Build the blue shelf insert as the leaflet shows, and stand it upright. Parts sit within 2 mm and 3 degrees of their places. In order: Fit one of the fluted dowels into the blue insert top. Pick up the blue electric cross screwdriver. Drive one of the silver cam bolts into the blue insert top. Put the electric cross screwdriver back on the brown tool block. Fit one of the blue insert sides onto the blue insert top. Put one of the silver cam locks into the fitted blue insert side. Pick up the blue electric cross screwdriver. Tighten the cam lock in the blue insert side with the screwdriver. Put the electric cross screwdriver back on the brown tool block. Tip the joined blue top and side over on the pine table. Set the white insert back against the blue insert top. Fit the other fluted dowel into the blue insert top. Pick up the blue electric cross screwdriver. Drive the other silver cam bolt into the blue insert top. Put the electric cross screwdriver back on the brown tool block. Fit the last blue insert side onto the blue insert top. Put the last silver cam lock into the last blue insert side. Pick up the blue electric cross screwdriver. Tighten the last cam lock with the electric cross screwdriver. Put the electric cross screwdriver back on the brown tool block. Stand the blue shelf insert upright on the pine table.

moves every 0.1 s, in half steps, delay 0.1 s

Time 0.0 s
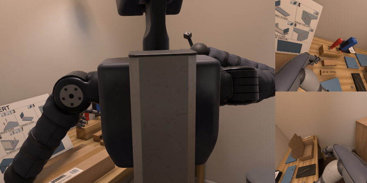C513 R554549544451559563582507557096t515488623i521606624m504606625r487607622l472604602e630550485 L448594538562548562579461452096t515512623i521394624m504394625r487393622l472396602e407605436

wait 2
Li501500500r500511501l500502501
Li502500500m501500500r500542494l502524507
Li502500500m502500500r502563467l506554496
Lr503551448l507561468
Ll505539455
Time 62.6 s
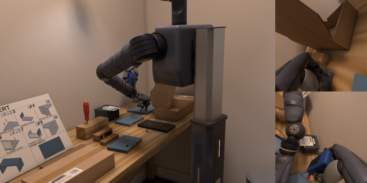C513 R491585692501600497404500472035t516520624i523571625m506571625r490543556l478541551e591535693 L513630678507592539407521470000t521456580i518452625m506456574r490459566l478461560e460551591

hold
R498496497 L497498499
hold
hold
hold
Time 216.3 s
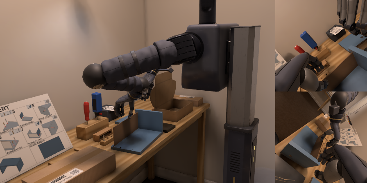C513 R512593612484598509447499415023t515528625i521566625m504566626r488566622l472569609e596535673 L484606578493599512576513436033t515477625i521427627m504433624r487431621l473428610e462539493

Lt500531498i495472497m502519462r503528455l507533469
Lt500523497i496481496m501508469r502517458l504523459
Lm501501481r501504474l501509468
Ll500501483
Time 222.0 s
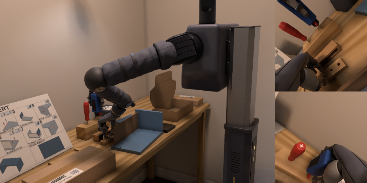C513 R442599611499600501417499556060t515510625i523585626m506584625r490540566l479539559e537542630 L460631570491599486584500445009t515470624i515437626m506456575r490460566l478461559e462543496

hold
L500498500
R500500500
R501500502
L500498500
hold
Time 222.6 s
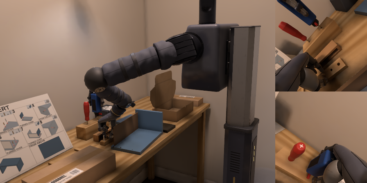C513 R442599611499600501417499556060t515510625i523585626m506584625r490540566l479539559e537541630 L460631570491599486584500445009t515470624i515437626m506456575r490460566l478461559e462543496

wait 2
Rt500504500i501497499m500495500 Lt500494500i501505500
hold
Rt500505500i500496500m500495500 Li500506500
Rt500504500i500495500m500495500 Lt500495500i500505500
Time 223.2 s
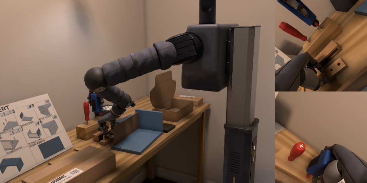C513 R442599611499600501417499556053t515513625i524582625m506580625r490540566l479539559e537541630 L460630570491599486584500445002t515466624i516441626m506456575r490460566l478461559e462543496

Rt500504500i500495500m500495500 Lt500496500i499500500
Rt500504500i500495500m500495500 Lt500495500i500499500
Rt500504500i500495500m500495500 Lt500497498i501506498m500500499r500500499
Rt500504500i500495500m500495500 Lt501496498i502510497m500500497r500500497l501500498
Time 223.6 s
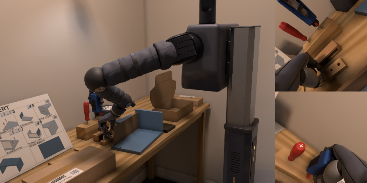C513 R442599611499600501417499556043t515517625i524576625m506574625r490540566l479539559e537541630 L460630570491599486584500445000t515462625i516441626m506456575r490460566l478461559e462543496

Rt500501500i500495500m501500500
Rt500499500i500495500m500501500 Lt501494498i501507498m500500497r500500497l501500497
Rt500504500i500499500m500498500r500500499 Li500505499m500500497r500500497
Rt500508499i499499499m500496499r500500497l500500498 Lm500500497l500500498
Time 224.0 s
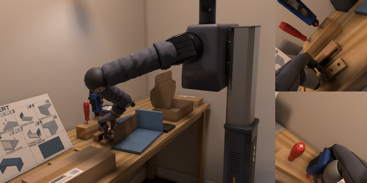C513 R442599611499600501417499556041t515517625i524572626m506574625r490540566l479539559e537541630 L460630570491599486584500445000t515463624i516445625m506456571r490460563l479461556e462543496

Rl501500497
Ri499496500m500496499r500500497 Li501506498m500500497r500499498l500499498
Ri500496500r500500497l501501498
Rl500501498
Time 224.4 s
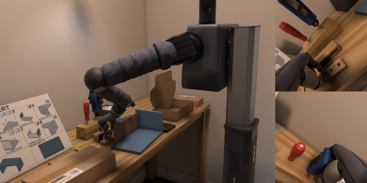C513 R442599611499600501417499556038t515519625i523573626m506573625r491540563l479539556e537541630 L460630570491599486584500445000t515463624i516445626m506456568r490460560l479460554e462543496

Rr500500497
Lr499499499
hold
Rr499501499l500501499
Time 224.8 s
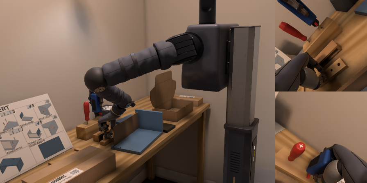C513 R442599611499600501417499556038t515519625i524572626m506573625r491540560l479540555e537541630 L460630570491599486584500445000t515463624i516445626m506456567r490459559l479460554e462543496

hold
hold
hold
L502468499500502500500
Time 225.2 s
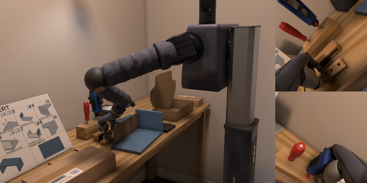C513 R442599611499600501417499556038t515519625i524572626m506573625r490541559l478541554e537541630 L460630570491599486584500445000t515463624i516445626m506456567r490459559l479460554e462543496

L500434496499506498500
L498416480496518493500e491438452
L498418464495534487500e496426430
L498432457495540484500e505430421
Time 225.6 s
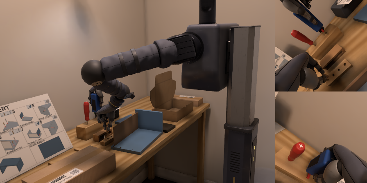C513 R442599611499600501417499556038t515519625i524572626m506573625r490541559l478541554e537541630 L459617567492599485578496437000t515463624i516445626m506456567r490459559l479460554e461536490

L498450457494542482500
L498462462494540485500
L500468465495538487500
L504476467496536489500
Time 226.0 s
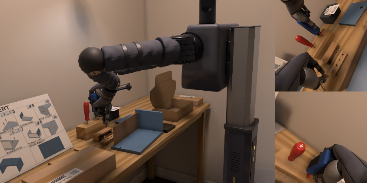C513 R442599611499600501417499556038t515519625i524572626m506573625r490541559l478541554e537541630 L459606558498598482554486417000t515463624i516445626m506456567r490459559l479460554e463523475

L505480469497536490500
L509484472497536490500
L512486472498536492500
L514492473499536494500
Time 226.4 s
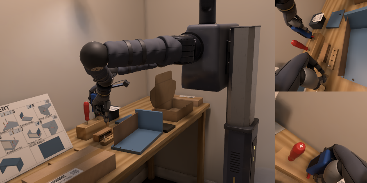C513 R442599611499600501417499556038t515519625i524572626m506573625r490541559l478541554e537541630 L461602552501598480529481406000t515463624i516445626m506456567r490459559l479460554e466518466

L515494475500536496500
L518496476501536495500e512490481
L521498476501538495500e511492482
L523498475500540496500
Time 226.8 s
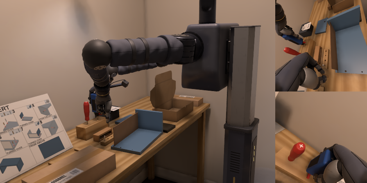C513 R442599611499600501417499556038t515519625i524572626m506573625r490541559l478541554e537541630 L465601546499598481503481402000t515463624i516445626m506456567r490459559l479460554e469516460

L526502473500540496500
L527504475502542496500
L528506477502544496500
L529508478502546496500
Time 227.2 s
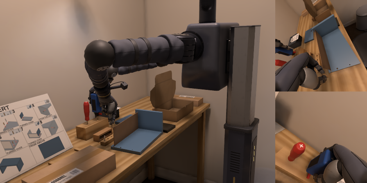C513 R442599611499600501417499556038t515519625i524572626m506573625r490541559l478541554e537541630 L470601541496598482472482406000t515463624i516445626m506456567r490459559l479460554e472517456

L528508481505548497500
L527510482505550497500
L525512483507550496500
Rt501507499r500501500 L521514488508552498500
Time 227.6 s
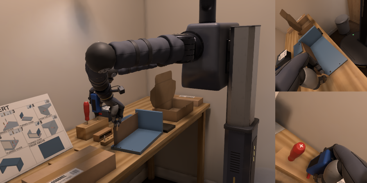C513 R442599611499600501417499556038t515519625i524572626m506573625r490541559l478541554e537541630 L476603537493599488440486421000t515463624i516445626m506456567r490459559l479460554e473518455

L518516494510554497500
L511518503511556496500e480506530
L505520509512558497500e477506539
L498522517515558498500e474510547
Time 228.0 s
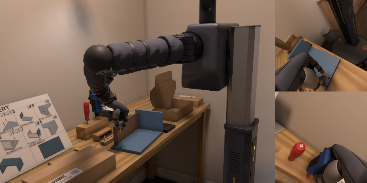C513 R442599611499600501417498556038t515519625i524572626m506573625r490542559l478541554e537541630 L479607536493600499413493450000t515463624i516445626m506456567r490459559l479460554e470520459

L495528524516558495500
L493540527516558495500
L493550527517554497500
L493560520511538498500
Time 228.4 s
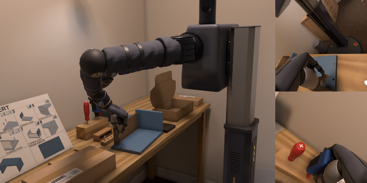C513 R442599611499600501417499556038t515519625i524572626m506573625r490542559l478541554e537542630 L478614542498599513400499491000t515463624i516445626m506456567r490459559l479460554e465524470

L497564511507522500500
L499542503503510501500
L500514500
Le498492504
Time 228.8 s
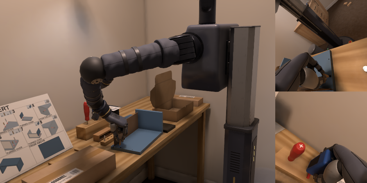C513 R442599611499600501417499556038t515519625i524572626m506573625r490542559l478541554e537542630 L478625544501599517400500506000t515463624i516445626m506456567r490459559l479460554e463531479

hold
hold
L498504501496500493500
L497510502493500488500
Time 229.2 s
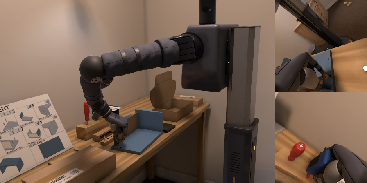C513 R442599611499600501417499556038t515519625i524572626m506573625r490542559l478541554e537542630 L478625544501599517400500506000t515463624i516445626m506456567r490459559l479460554e462531479

L497512502493500488500
L498510501495500491500
L500510500
L502508499
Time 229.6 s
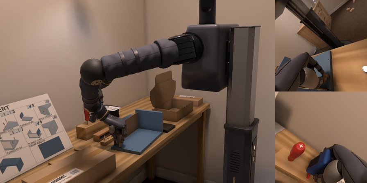C513 R442599611499600501417499556038t515519625i524572626m506573625r490542559l478541554e537542630 L477627544509599512401509506000t515463624i516445626m506456567r490459559l479460554e462534483

L500508500
L500506500
hold
L500502500
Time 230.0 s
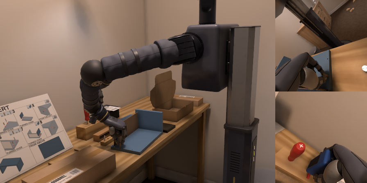C513 R442599611499600501417499556038t515519625i524572626m506573625r490542559l478541554e537542630 L477629544509599512401508506000t515463624i516445626m506456567r490459559l479460554e462535484

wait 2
Rt501510499i500495499m499494499 Lt501496499i501505498
Rt502523494i499488497m499488496 Lt500499500i500502500
Rt504537487i498481494m499482493 L500500500t500501500i500499500
Rt505542484i497479494m500479492r500501498l500500499 Lt500502500i500498500
Rt505542483i497478493l500500498 Lt500503500i500497500
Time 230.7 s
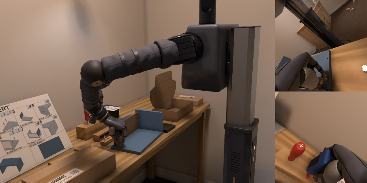C513 R442599611499600501417499556036t516521624i524571625m506572625r490542559l478541554e537542630 L477629544509599512401508506000t515464624i516443626m506456567r490459559l479460554e462535484

Rr500501498 Lt500504500i499497500
Rr500501498 Lt500502500i499496500m500500501
Rm499478491l500501499 Lm500501503r500501503l500501502
Lm500500505r500501504l501502503
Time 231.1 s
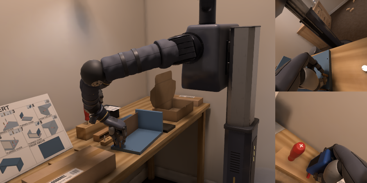C513 R442599611499600501417499556035t516521624i523571625m507572625r490543557l478541552e537542630 L477629544509599512401508506005t515467624i515440626m506456567r490459559l479460554e462535484

Lm500500505r500501504
Lm500501503r500500504l501501502
Lm500500502r500500502l500500502
L500496500498500501500m500500502r500500502
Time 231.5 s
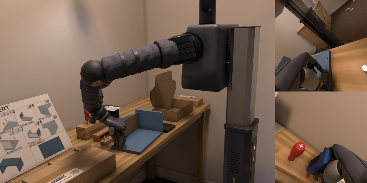C513 R442599611499600501417499556035t516521624i523571625m507572625r490543556l478542551e537542630 L477629544509599512401508506005t515467624i515438626m506457573r490460564l479462557e462535484

L501488502491500508500r500500502
L504482502484500512500l500499501
L506482503484500512500
L512486500487500510500
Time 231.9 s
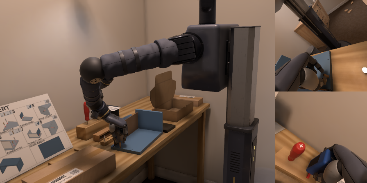C513 R442599611499600501417499556035t516521624i523571625m507572625r490543556l478542551e537542630 L477626544503600505400503505005t515467624i515438626m507457574r490460566l478461559e461532485

Rt503541483i498478493 L518492499
L520498498e499494505
L512506500
L505510501
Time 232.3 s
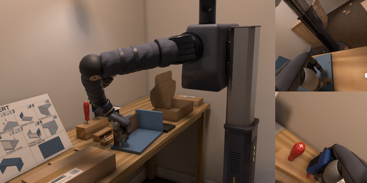C513 R442599611499600501417499556035t515521624i524571625m507572625r490543556l478542551e537541630 L481625544500600500400500505005t515467624i515438626m507457574r490460566l478461559e461530487

L502516499
L500518500
L502522499
L502526499
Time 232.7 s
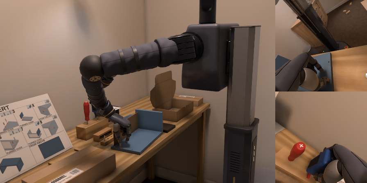C513 R443599611499600501417499556035t515521624i524571625m507572625r490543556l478542551e537541630 L481627544500600501400499505005t516467624i515438626m507457574r490460566l478461559e461531488

L502528499499500498500t499501501
L502530496
L504532495t498502501
hold
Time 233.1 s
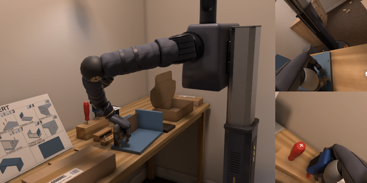C513 R443599611499600501417498556035t515521624i524571625m507572625r490543556l478542551e537541630 L480628545498600501400498505003t516466624i515438626m507457574r490460566l478461559e461532488

Lt497503502
Rt505541483 Lt497503502
Lt496504502
hold
Lt496505502
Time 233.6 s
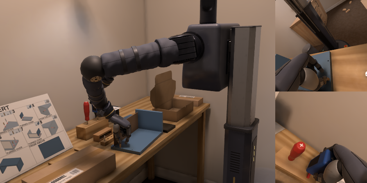C513 R443599611499600501417498556035t515521624i524571625m507572625r490543556l478542551e537542630 L480628545498600501400498505003t516466624i515438626m507457574r490460566l478461559e461532488

R494500501
hold
Lt495506502
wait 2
R497472502 L502506496
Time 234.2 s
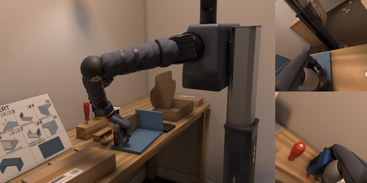C513 R443599611499600501417498556035t516521624i524571625m507572625r490543556l478542551e537542630 L481628545498600501400498505004t516466624i515438626m507457574r490460566l478461559e461532488

R497446502e497466515 L502480496t495506501e500486493
R498432501 L495446499502492496500e501470474
R502428499 L488426495504482500500t501499499e506460450
R504422495500498500500 L477442488510468501500t503496499e515472431
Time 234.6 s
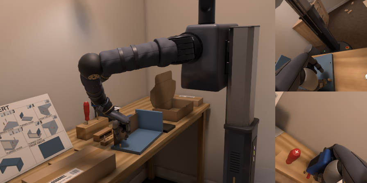C513 R442589611500600501417499556035t516521624i524571625m507572625r490543556l478542551e536536632 L480620544499600501400499501010t511472625i515438626m507457574r490460566l478461559e461528485

R508426486500494500500 L467470482513454502500e522482422
R519452454497476499500 L456490480515446503500t502498500
R533484421496460498500 L451498480516446504500
R537500400499448498500 L450496478515446505500
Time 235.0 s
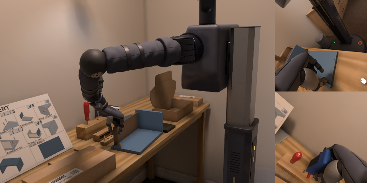C513 R445576604500600500411500546035t516521624i524571625m507572625r490543556l478542551e537530635 L472614541495599510406499467006t514468625i515438626m507457574r490460566l478461559e465524469

R534506392499444498500e501506497 L452496477514446504500
R529502388499444498500e496502489 L449496476515446503500
R525498388498446501500e487488482 L445496477516446504500
R522506395496450500500e486484480 L445498477516446504500
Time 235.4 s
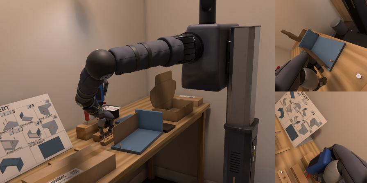C513 R452577581501600500400501506035t516521624i524571625m507572625r490543556l478542551e537532634 L460613536487598517427503432006t514468625i515438626m507457574r490460566l478461559e472524455

R517516407496456500500e485496474 L448498479515446503500
R511534443496474500500 L449496481515446503500
R506546478497490499500 L453496483514448504500
R503532501 L471498489508468502500
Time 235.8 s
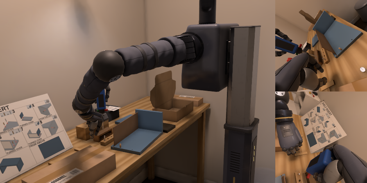C513 R455582564501600498402500480035t516521624i524571625m507572625r490543556l478542551e534531630 L448613532477595521460511409006t514468625i515438626m507457574r490460566l478461559e479524447

R499510503
R499500503 L500500500
L500500500501500502500
hold
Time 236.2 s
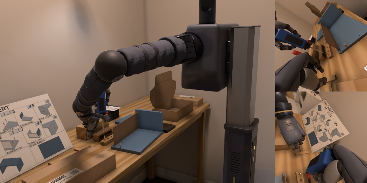C513 R455586565501600498402501480035t516521624i524571625m507572625r490543556l478542551e534534629 L445612531475594521468513406006t514468625i515438626m507457574r490460566l478461559e481524444

L503500501
hold
hold
R503496501 L503500501
R504496500
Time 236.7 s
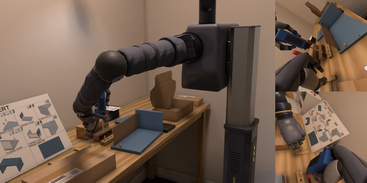C513 R455586565501600498402501480035t516521624i524571625m507572625r490543556l478542551e534534629 L445613531474594522468513406006t514468625i515438626m507457574r490460566l478461559e481524444

L503498501
hold
L501500502
hold
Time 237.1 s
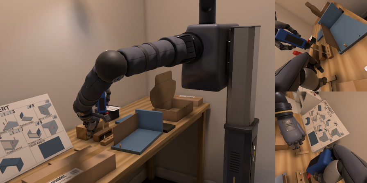C513 R455585565501600498402501480035t516521624i524571625m507572625r490543556l478542551e535534629 L446612531474594522468513406006t514468625i515438626m507457574r490460566l478461559e481524444

R506500499499500503500
R513504495501500506500
R517508493502500508500
R516508491501500506500
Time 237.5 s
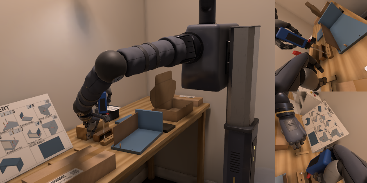C513 R457586564498600498402498480035t516521624i524571625m507572625r490543556l478542551e535535630 L446613531474594522468513406006t514468625i515438626m507457574r490460566l478461559e481524444

R510508494500500504500
R505508497
R500508500
R500506500
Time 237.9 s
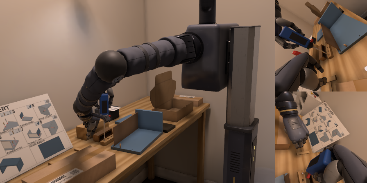C513 R458588563495600499402495480035t516521624i524571625m507572625r490543556l478542551e536537631 L446613531474594522468513406006t514468625i515438626m507457574r490460566l478461559e481524444

R501506502t505541483m498478491
R501506502
hold
L500500500
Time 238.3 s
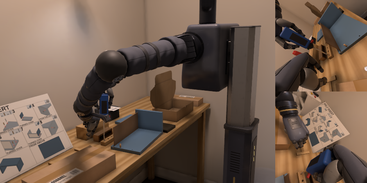C513 R458589563495600498402495480035t516521624i524571625m506571625r490543556l478542551e536537631 L446613531474594522468513406006t514468625i515438626m507457574r490460566l478461559e481524444

hold
hold
hold
hold
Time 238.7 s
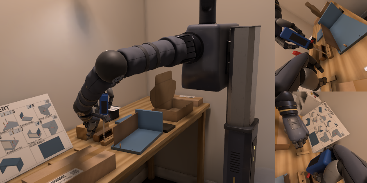C513 R458589563495600498402495480035t517521624i524571625m506571625r490543556l478542551e536537631 L446613531474594522468513406006t514468625i515438626m507457574r490460566l478461559e481524444

hold
hold
hold
Rt503541484m499479492
